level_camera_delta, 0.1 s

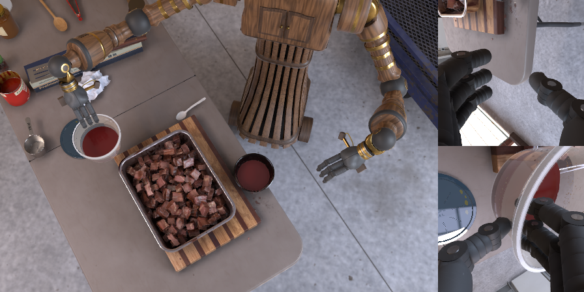R -488 1787 806, 27 84 -47, 46 -55 -70, 0, tips 0 -9 144, 23 13 146, 0 6 146, -23 9 145. L 357 1798 606, -68 68 -27, 62 73 30, 40, tips 0 29 145, 23 -29 146, 0 -28 147, -23 -28 147. Camera 2868, -1 93 37, 100 1 0

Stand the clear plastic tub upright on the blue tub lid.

R468523533499511499501t500518491i500484493m500480488r500485492 L500500500500500500501t500501500m500500500r500500500
